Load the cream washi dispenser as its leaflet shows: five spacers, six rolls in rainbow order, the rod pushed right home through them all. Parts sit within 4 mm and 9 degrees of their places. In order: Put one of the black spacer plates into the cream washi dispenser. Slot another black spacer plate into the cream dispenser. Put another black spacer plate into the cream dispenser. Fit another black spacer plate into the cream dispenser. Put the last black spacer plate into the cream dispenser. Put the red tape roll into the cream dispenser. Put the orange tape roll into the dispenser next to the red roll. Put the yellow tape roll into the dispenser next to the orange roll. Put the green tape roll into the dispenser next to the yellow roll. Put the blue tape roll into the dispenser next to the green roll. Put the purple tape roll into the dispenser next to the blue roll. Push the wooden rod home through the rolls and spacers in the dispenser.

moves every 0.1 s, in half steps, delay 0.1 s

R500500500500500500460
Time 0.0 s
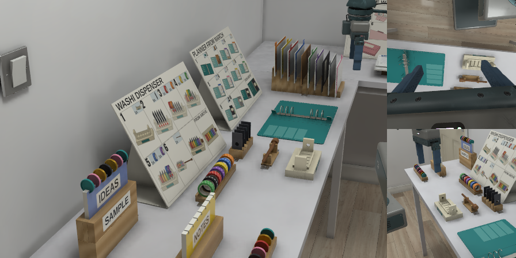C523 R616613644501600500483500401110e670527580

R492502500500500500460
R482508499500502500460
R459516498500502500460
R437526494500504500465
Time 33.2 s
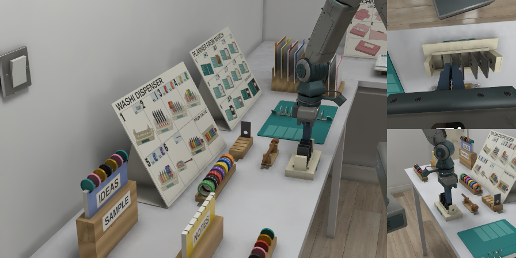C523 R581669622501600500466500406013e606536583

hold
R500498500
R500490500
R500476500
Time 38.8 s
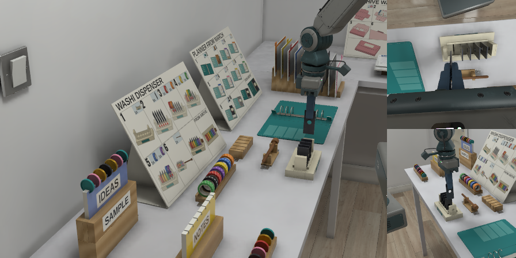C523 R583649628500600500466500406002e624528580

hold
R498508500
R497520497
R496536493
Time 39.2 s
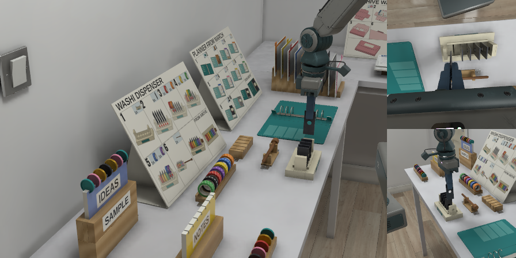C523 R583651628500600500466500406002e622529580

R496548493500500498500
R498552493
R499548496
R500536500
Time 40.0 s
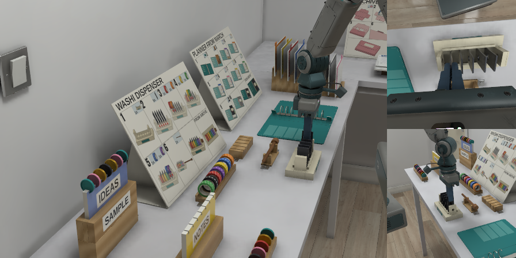C523 R582665626501600500466500406002e609535583

R504512499
R504512499
hold
hold
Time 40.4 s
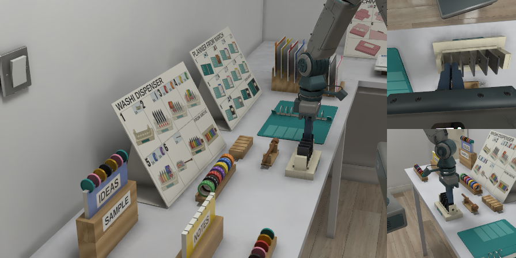C523 R583667626501600500466500406002e608535584

hold
R500504500
R500508500
R498510500
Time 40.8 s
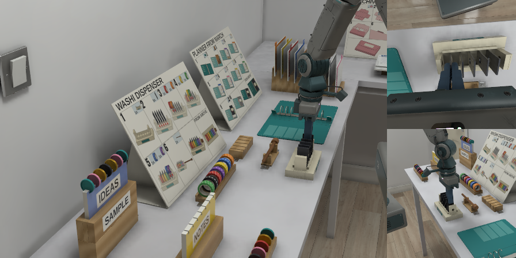C523 R583668626500600500466500406002e607535584

R498508501
R500506502
R500504500500500500511
R500504500
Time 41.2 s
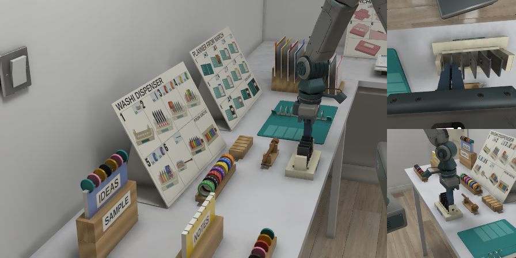C523 R583669627501600500466500406012e606536585

hold
hold
R500496500
R500486500
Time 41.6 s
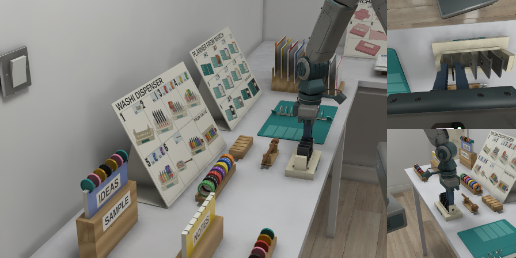C523 R583669627501600500466500406013e606536585

R500474500500502500500
R499456498500508502500
R493446494500516502540
R475460483500528500540
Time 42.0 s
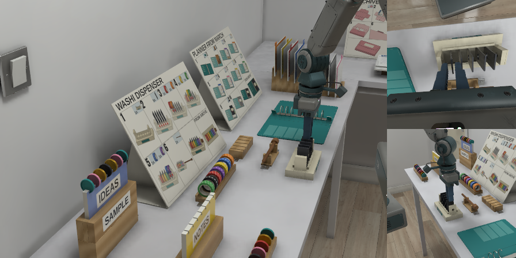C523 R582661626500600500461500408013e612533581

R454482472498536500540
R439496464498538500513
R437500463500538500500
R436500461500538500500
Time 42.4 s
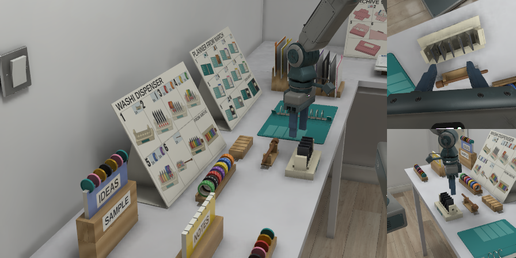C523 R571659619501600499438500422056e609534575

R434500460500538500500
R436500461500538500500e468522457
R438500461500538502500e468524457
R438500461500540502500e469522459
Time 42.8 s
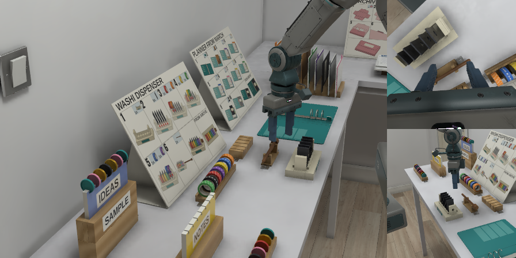C523 R557659611501600500418500442056e602539566

R438500461500540502500
R436500461500538500500
R436500461500538500500
R436500461500538502500
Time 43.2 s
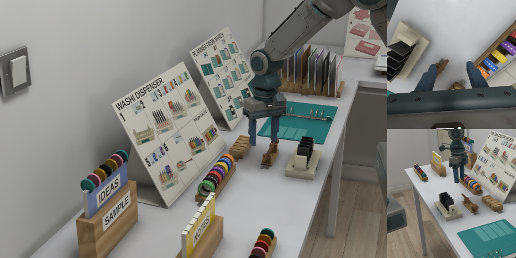C523 R544659602501600500405501468056e595544558

R438500461500538502500
R438498461500538502500
R436498461500538500500
R435500463500538500500
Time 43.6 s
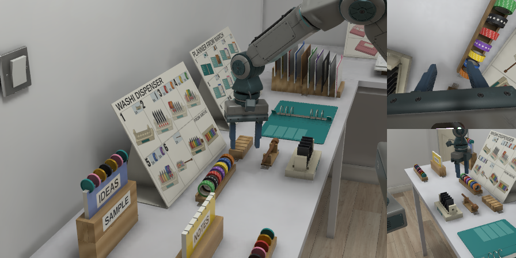C523 R531659594500600500400500496056e589551550

R436500461500538502500
R438500461500538502500
R440502462500538502500
R448512468500532500500
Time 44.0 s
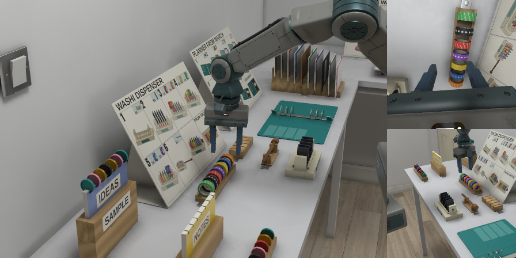C523 R517659586500600500403500524056e584559544

R461522476500526500500
R476528488500514502500e481532487
R489528495
R498518500
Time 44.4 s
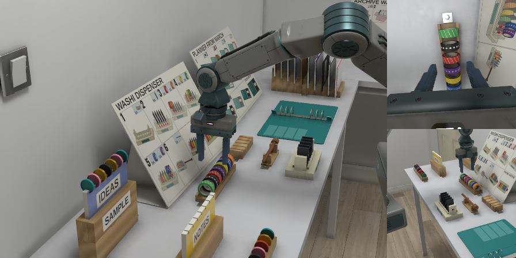C523 R512664582500600500406500535056e579566541

R500506500500500500500
hold
hold
R502508500
R502516500
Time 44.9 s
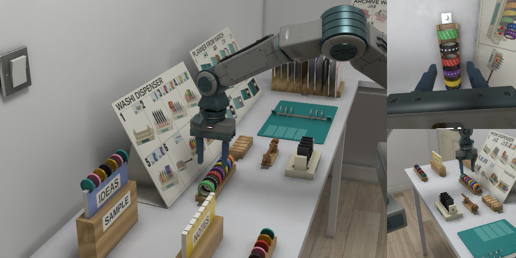C523 R512665582500600500406500535056e579567541

R503530503
R503540503
R502544500
R500538500
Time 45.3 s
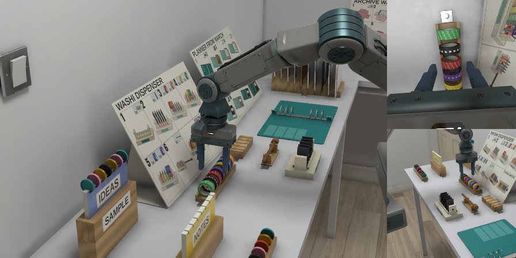C523 R512672583500600500406500535056e576570542

R502530500
R502522500
R500510500
hold
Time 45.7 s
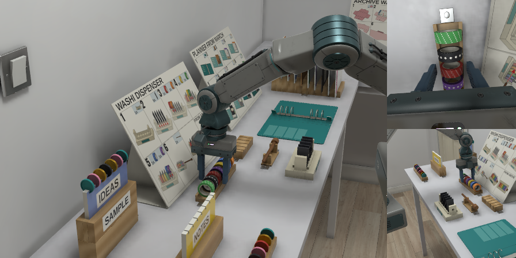C523 R512678583500600500406500535056e575572542

R500500500
R500500500500500500460
R500500500500500500460
R500500500500500500460
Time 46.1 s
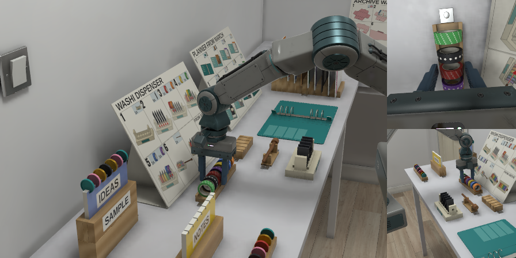C523 R512678582500600500406500535041e575572542

R500500500500500500490
R500494500500500500490
R500484500500500500490
R500464500
R500440500
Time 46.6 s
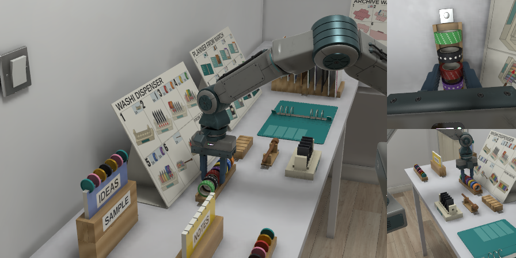C523 R512676582500600500406500535041e576570542

R505420503
R513408505e535456499
R536418513e542450498
R566446525e547446502
